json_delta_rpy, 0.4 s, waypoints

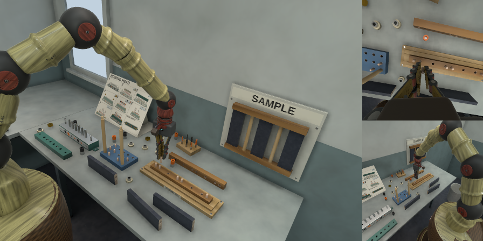R 572 -263 133, 0 1 -100, 5 -100 -1, 9. Base. Camera -219 -688 812, 80 35 -48, 44 -89 9

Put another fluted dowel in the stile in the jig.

{"arm": {"position": {"x": -27.0, "y": -154.3, "z": -6.4}, "rotation": {"roll": -0.5, "pitch": 0.2, "yaw": 7.6}, "grip": 0.04}}
